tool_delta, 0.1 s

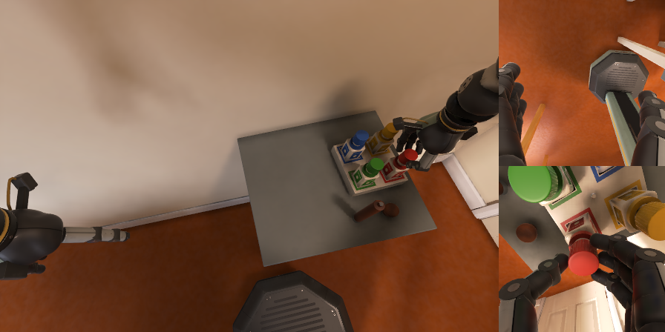R 378 562 273, 1 100 0, 18 0 98, 31, tips 0 -23 145, 23 18 145, 0 25 147, -23 17 145. L -333 430 45, 0 100 0, 98 0 22, 126, tips 0 76 145, 23 -74 147, 0 -74 147, -23 -74 147. Base. Camera 707, -5 91 41, 100 6 0

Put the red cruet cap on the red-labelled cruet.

R498500500500502458502t500498500i500502500m500501500r500502500 L500501499 B500500500
